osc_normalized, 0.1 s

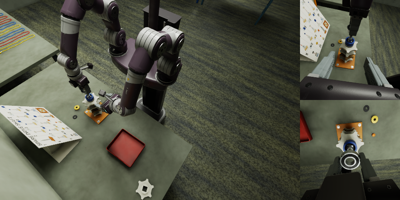R 389 -164 300, -1 0 -100, 7 -100 0, 46. L 394 -1 335, -2 -82 -58, -100 2 -1, 71. Base. Camera 585 408 1001, -45 -27 -85, -57 82 4

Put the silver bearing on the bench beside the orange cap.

[-0.006, -0.019, 0.003, 0.000, 0.000, 0.000, 0.23, 0.000, 0.000, 0.000, 0.000, 0.000, 0.000, -0.51, 0.000, 0.000, 0.000]
